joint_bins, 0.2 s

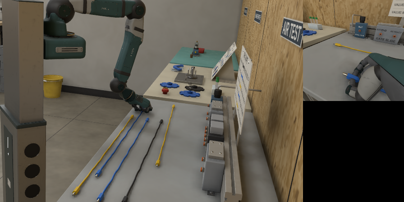R joints 5 80 116 -65 51, 509 0 -4, 38 44 -81, 73 -68 -2, 0, tips 18 35 106, 19 57 106, 6 40 64. Torso joints 857. Base. Camera -502 -1451 582, 57 77 -28, 82 -57 9

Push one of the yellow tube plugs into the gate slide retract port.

127 125 130 129 128 0 128 128 128 128 128 128 128 128 128 128 128 128 128
